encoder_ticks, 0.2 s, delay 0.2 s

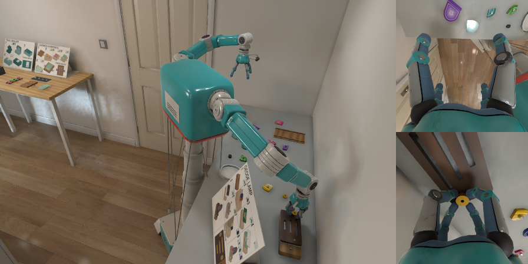R joints -13 85 -27 93 -98 51 118, 236 -611 65, 0 0 -100, 43 90 1, 26, tips 0 -19 123, 19 0 123, 0 20 123, -20 0 123. L joints 87 53 -58 104 -78 104 -18, 423 176 439, 0 0 -100, 0 -100 0, 126, tips 0 73 123, 73 0 123, 0 -73 123, -73 0 123. Torso joints 648. Base. Camera -541 -1082 1058, 38 73 -57, 89 -45 2
1904,3017,1735,3106,936,2624,3390,26,0,-19,123,19,0,123,0,20,123,-20,0,123,3043,2650,1393,3232,1163,3233,1839,126,0,73,123,73,0,123,0,-73,123,-73,0,123,648,0,0,2048

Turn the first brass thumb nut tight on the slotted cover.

1905,3016,1734,3106,936,2625,3390,33,0,-23,124,24,0,123,0,23,124,-22,0,122,3043,2650,1393,3232,1163,3233,1839,126,0,73,123,73,0,123,0,-73,123,-73,0,123,648,0,0,2048
